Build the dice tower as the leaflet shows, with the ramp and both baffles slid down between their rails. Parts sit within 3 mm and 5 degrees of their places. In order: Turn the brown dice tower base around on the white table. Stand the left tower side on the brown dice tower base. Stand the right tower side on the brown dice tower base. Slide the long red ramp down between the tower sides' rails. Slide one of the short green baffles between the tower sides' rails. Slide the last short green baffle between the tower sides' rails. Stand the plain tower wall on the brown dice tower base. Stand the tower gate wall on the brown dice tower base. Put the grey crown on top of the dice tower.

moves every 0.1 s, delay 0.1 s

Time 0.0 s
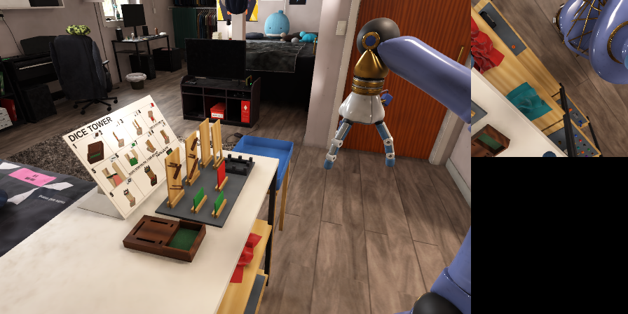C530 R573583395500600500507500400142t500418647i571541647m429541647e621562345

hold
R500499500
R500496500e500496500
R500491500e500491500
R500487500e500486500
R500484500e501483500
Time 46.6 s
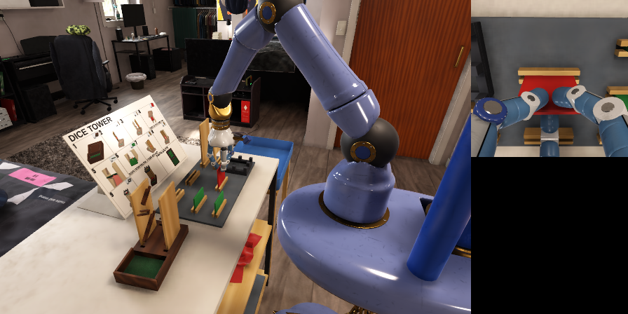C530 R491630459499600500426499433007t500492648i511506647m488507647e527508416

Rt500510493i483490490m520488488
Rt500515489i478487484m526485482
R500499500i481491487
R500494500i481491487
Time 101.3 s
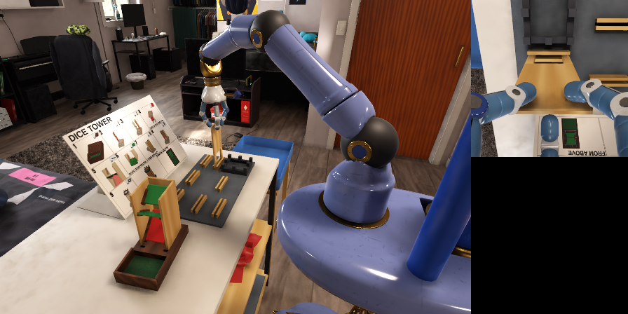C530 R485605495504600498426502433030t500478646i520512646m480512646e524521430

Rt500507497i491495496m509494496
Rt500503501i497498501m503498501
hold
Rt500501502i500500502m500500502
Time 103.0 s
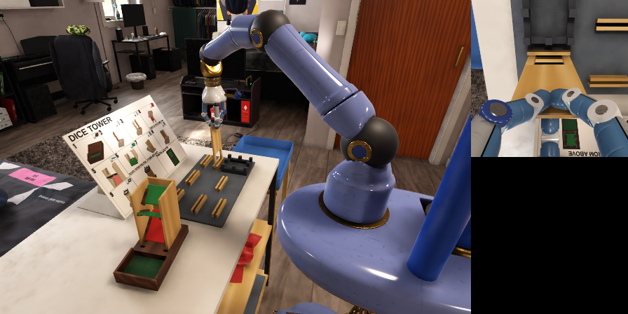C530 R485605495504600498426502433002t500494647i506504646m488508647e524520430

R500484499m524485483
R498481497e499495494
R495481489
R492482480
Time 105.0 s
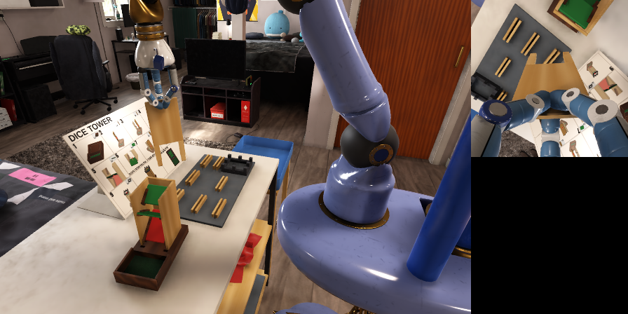C530 R456556412502600504404501526001t500495646i506503646m489508647e531497381

R487487444501523501500
R487492444501522501500
R488502444501520501500
R489513448500517501500
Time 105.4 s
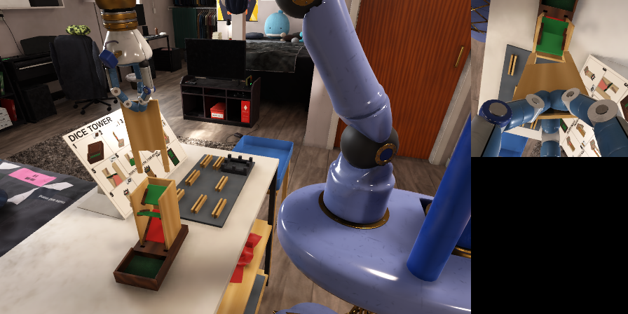C530 R451551388502600506418498557001t500495646i506503646m489508647e529500372

R491527455500513501500
R492539463500509501500
R495549473
R497554484e496506486
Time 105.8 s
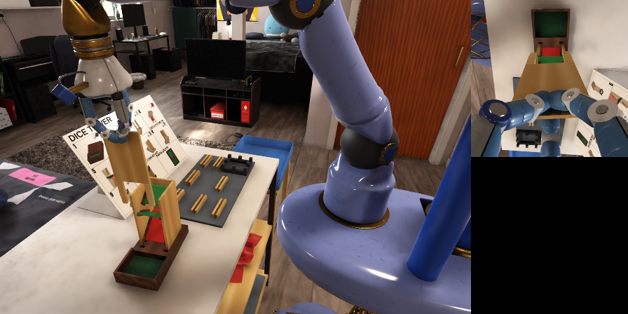C530 R447565369502600506429497571001t500495646i506503646m489508647e526503364

R500556497
R502554507500500501500
R503545515
R504533519
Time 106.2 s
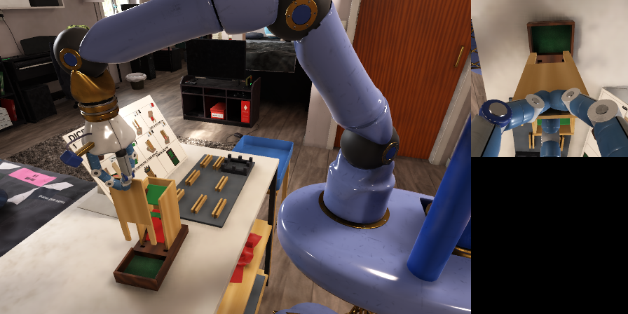C530 R447589369502600506430497571001t500495646i506503646m489508647e523506361

R504522517
R503512511
R502504506
hold
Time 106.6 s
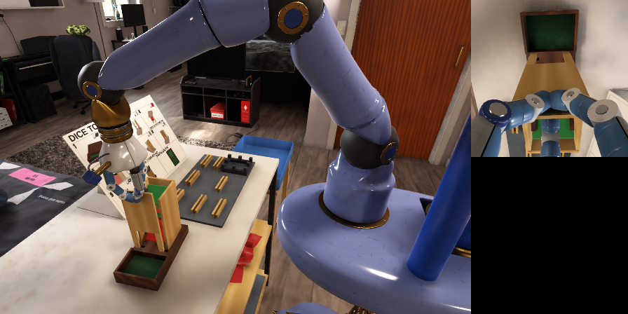C530 R448598375502600506430497571001t500495646i506503646m489508647e522506363

hold
hold
hold
R500500502
R500500504500501500500
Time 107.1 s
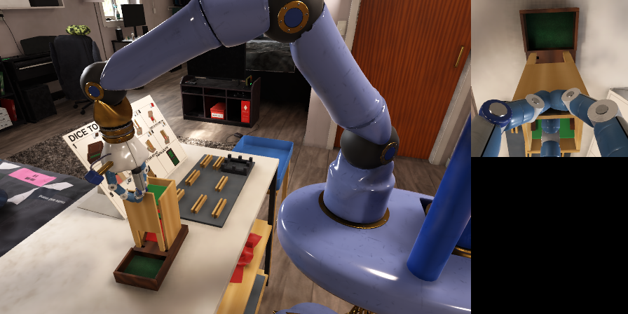C530 R448597375502600506429497571001t500495646i506503646m489508647e522506363

R500500505
R501500505
R501501506
R500501506500501500500
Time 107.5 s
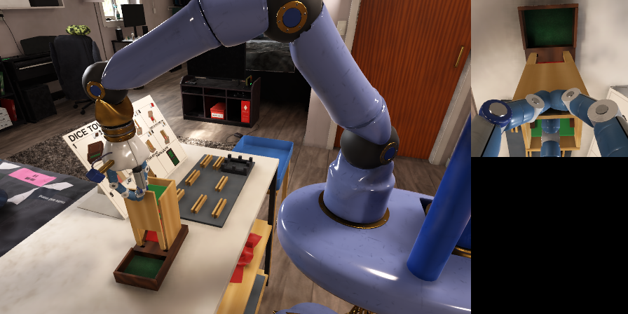C530 R448598377502600506430497571001t500495646i506503646m489508647e522506364

R500502505
R500503503
R501504501
R501505500
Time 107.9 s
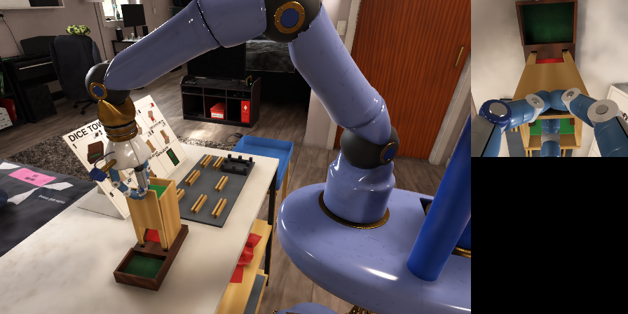C530 R448599379502600506431497572001t500495646i506503646m489508647e521506364

R500505500
R500505501
R500505500
R501505500
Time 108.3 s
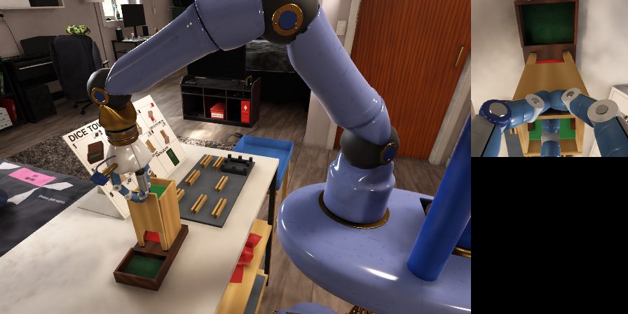C530 R448601379502600506431497572001t500495646i506503646m489508647e521507364

R501505501
R501505501499500501500
R501505501499499501500
R501504501
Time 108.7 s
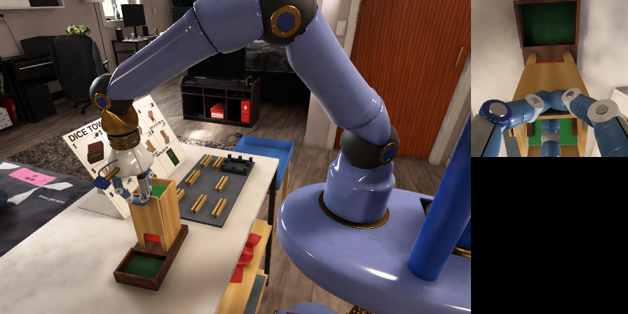C530 R448604379501600505431497572001t500495646i506503646m489508647e520507364

R501505501
R501505501500500501500
R500504500
R500502500
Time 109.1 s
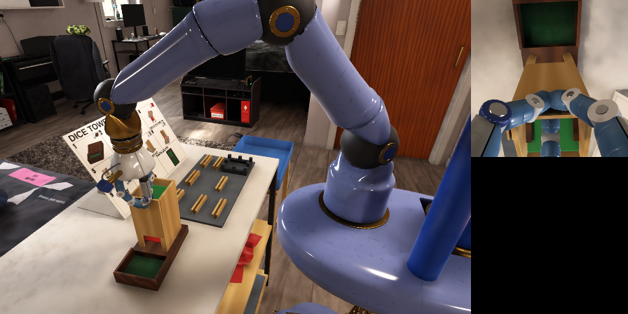C530 R449606379500600505430497572001t500495646i506503646m489508647e520507364

R500501500
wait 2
Rt500509495i489494493m512492493
Rt500500501i499500500m501500500
Rt500499500i501500500m499500500
Rt500499500i501501500m499500500
Rt500498499i501501499m499500499
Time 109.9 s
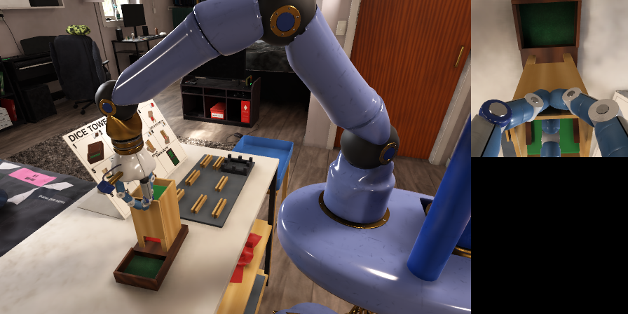C530 R449606379500600505430496572005t500493647i508504647m487509648e520507364

Rt500498499i502501499m499501499
Rt500490500i507504500m493504499
Rt500489500i508505500m492504499
Rm495502500
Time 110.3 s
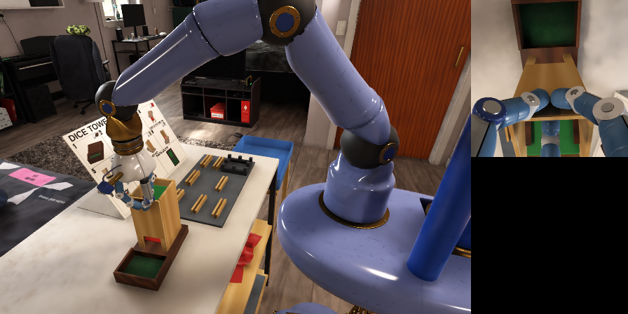C530 R449607379500600505430497572015t500487647i511506646m483511646e520507364

Rm500499500
Rt500499500m503498500
Ri501500501m503497500
Rm502498500
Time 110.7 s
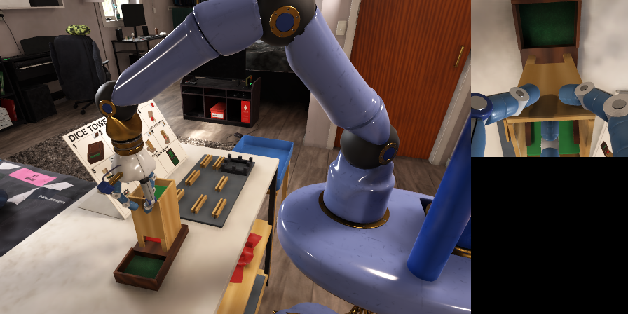C530 R449607379500600505430497572024t500481647i516510646m482511646e520507364

hold
hold
R500495500
R500489500t500497500i502502500m498502500
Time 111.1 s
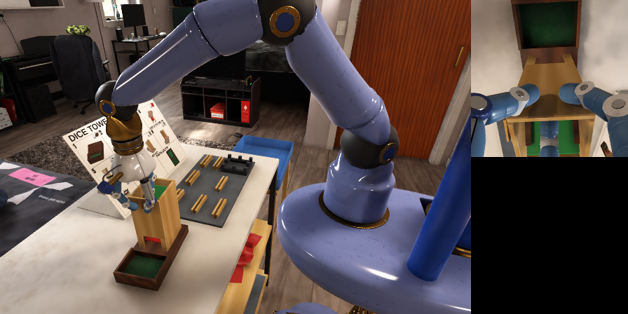C530 R449606379500600505430497572023t500481647i517509647m483510646e520507364

R501481501t500492500i507504500m493504500
R503477503t500491500i508505500m492505500
R508479513
R514484524
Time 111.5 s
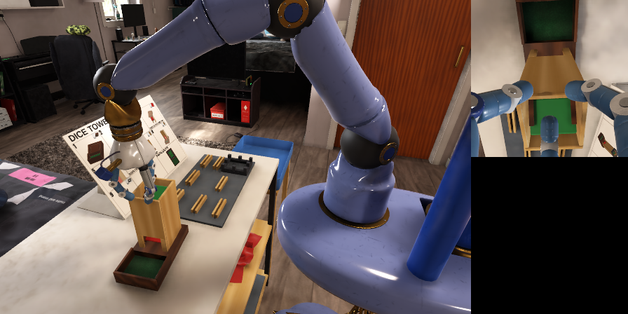C530 R450597382500600505430496571039t500472647i524514647m476514646e524503366

R521490537
R526496546499501499500
R527501549
R528505550499501500500
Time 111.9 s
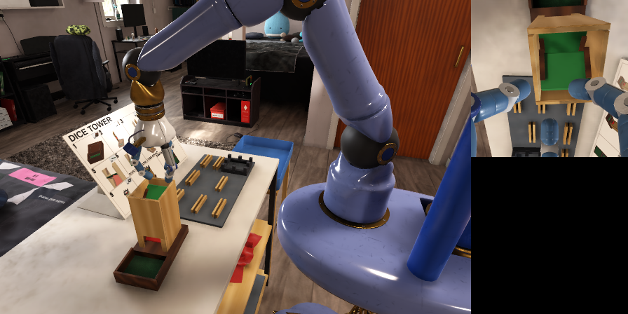C530 R461595400500600504431497572042t500471647i525515647m475515646e530498374

R527509550498501500500e505496517
R526512551498501500500
R524518550499501499500
R523522548499501500500
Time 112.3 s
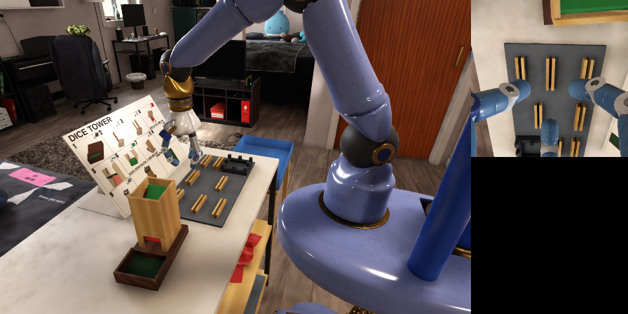C530 R472601422500600501432499573042t500471647i525515647m475515646e531497383

R522524547499501500500
R522525547
R523524547500501500500
R524522547
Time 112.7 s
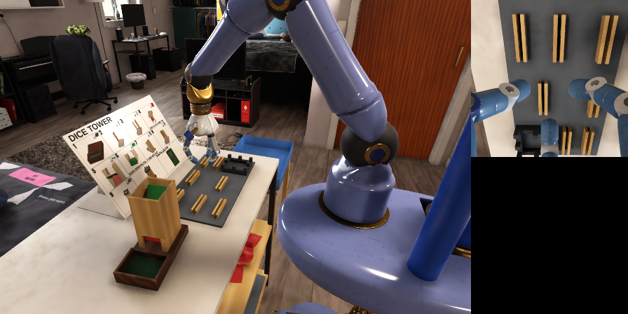C530 R482612442500600499433501574042t500471647i525515647m475515646e526501394

R525521548
R525521548
R525520546e493516530
R524520545
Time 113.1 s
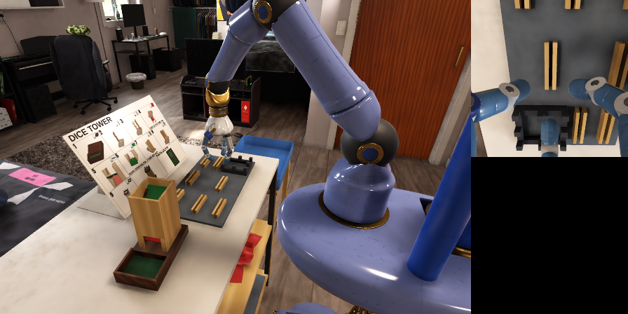C530 R493621463500600499433501574042t500471647i525515647m475515646e523508408

R520518538
R517515531
R511510520
R506507511500500500500
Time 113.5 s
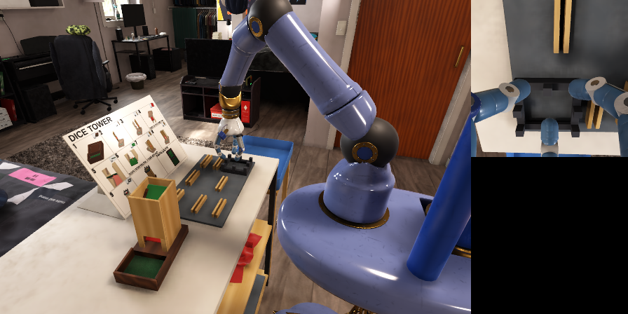C530 R500628477500600499433501574042t500471647i525515647m475515646e522513418

R502504504
hold
hold
R500499500
R500500500
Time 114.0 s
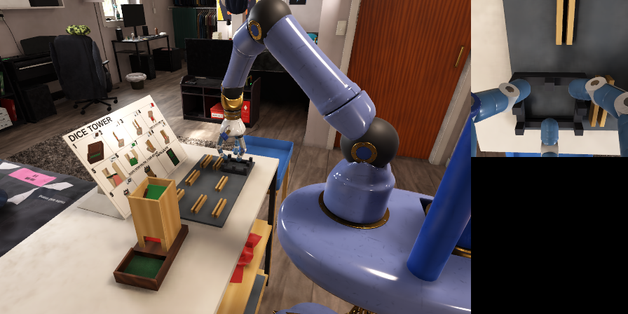C530 R501629478500600499433501574042t500471647i525515647m475515646e522514419

R500504500
R500509500
R501517500501500501500
R501523500
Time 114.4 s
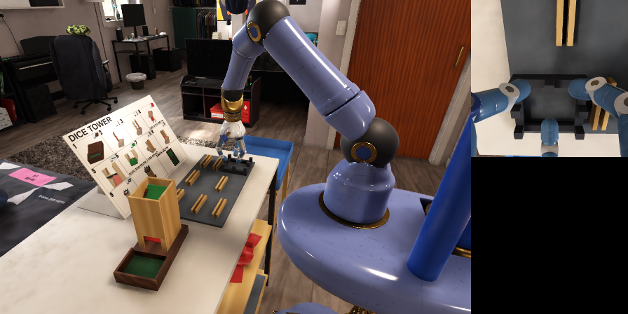C530 R501633478500600500433500574042t500471647i525515647m475515646e521516421

R500525500501500501500
R500524500t500503500i497498500m502499500
R500518500t500505500i495497500m504498500
R500512500t500505500
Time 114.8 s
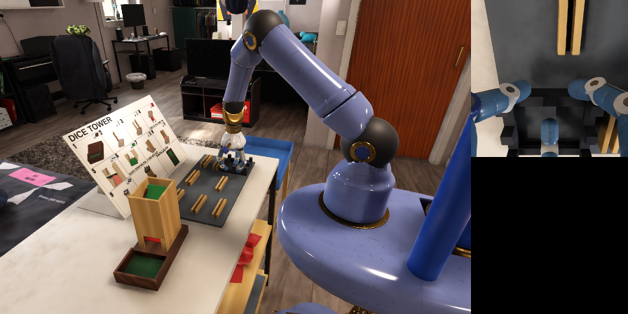C530 R501643478499600500433499574038t500474647i523513647m476514646e519521425

R500506500t500502500i497498499m502499500
Rt500507498i491495496m508495497
Rt500501499i498499499m501499499
Rt500502501i499500501m501499501
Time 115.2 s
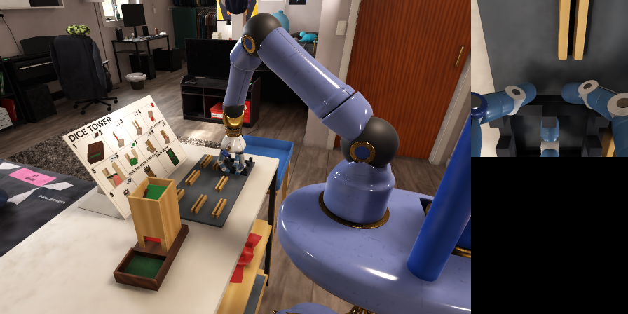C530 R501645478499600501433499574024t500479645i516509645m482511645e519522425

Rt500502501i499500502m501499502
Ri498499501
Rt500505500i496497500m504498500
Rt500505500i496497500m505497500
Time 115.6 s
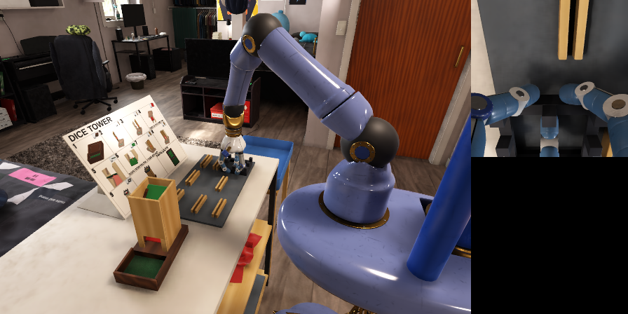C530 R501645478499600501433499574022t500482647i515509647m483510647e519522425

Rt500505500i496497500m505497500
Rt500505500i495497500m501500500
Rt500505500i499500500
Rt500506500
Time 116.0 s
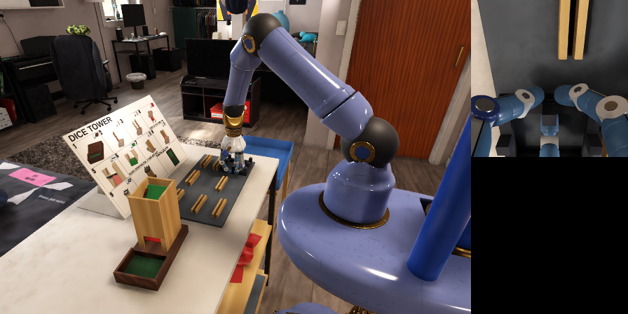C530 R501644478499600501433499574015t500487647i512506647m483510648e519522425

Rt500506500m501499499
Rt500507499
Rt500505497i494496497m508494496
Rt500510493i485491491m518489490
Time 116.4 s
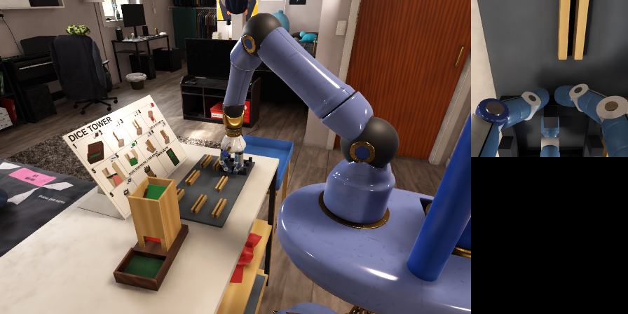C530 R501645478499600501433499574012t500492647i512507646m483511648e519522425

R500499500t500515490i479488486m526485484
R500495500t500516490i481491488m526484483
R500491499i484494490
R498488494500498500500i483493488m523483484
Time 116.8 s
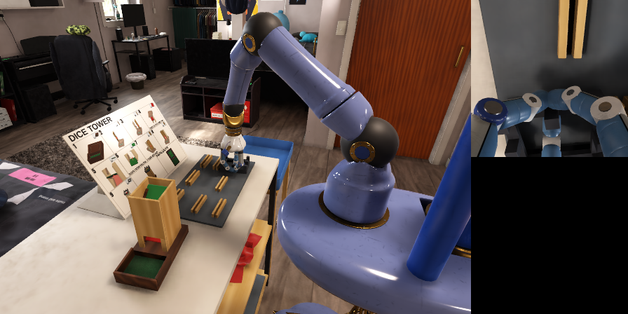C530 R501643478499600501433499574006t500493646i507501643m486511647e519521425

R495485488500495500500m522483485
R490480478500490500500
R486475469500486500500
R484472461500482500500
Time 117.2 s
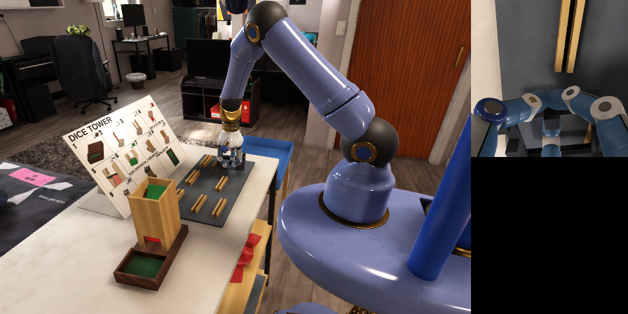C530 R497634469498600501423498564006t500493646i507501643m485511647e521513417

R482470457500479501500
R481468455501476501500
R481468455501474500500e514478467
R481467456500473500500
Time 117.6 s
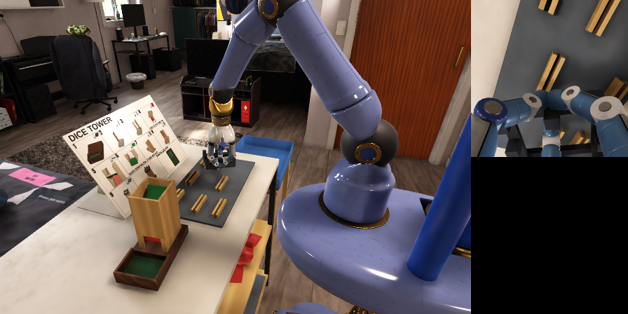C530 R489621450496600502406496533006t500493646i507501643m485511647e528502403

R481467456500472500500
R483466458501472500500
R483464459501472500500
R484464459500473500500t500515491m523483484
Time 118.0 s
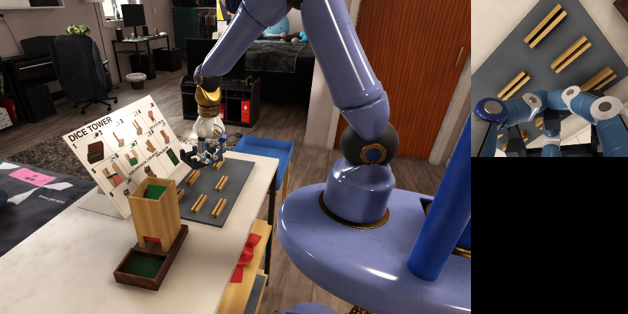C530 R481606431495600502400495491006t500493646i507501643m485511647e537495393

R484466459501474500500
R482475457501475501500
R480484453501475501500
R478493450501477500500
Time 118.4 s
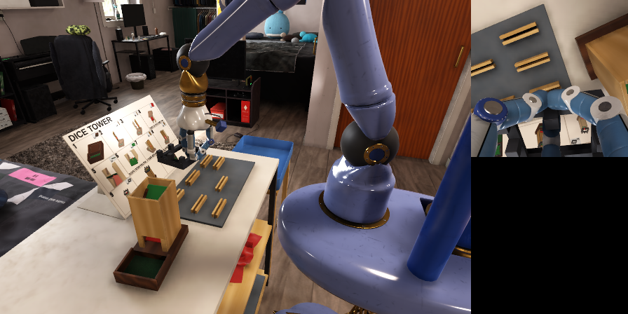C530 R473594412493600502411495454006t500493646i507501643m485511647e544491387

R478498450501479500500
R480502456500483500500
R484503465500488500500
R490504477500493501500
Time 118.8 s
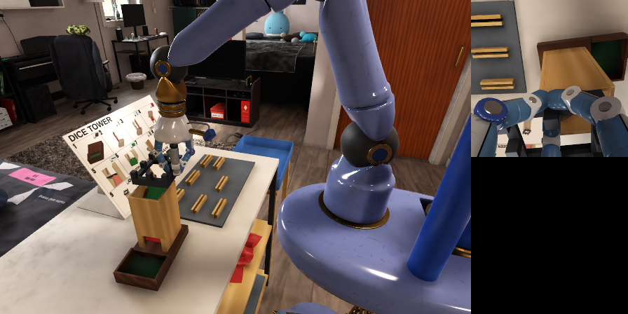C530 R465595393494600502426497433006t500493646i507501643m486511647e539493383

R494505487500496501500
hold
R499501499
hold
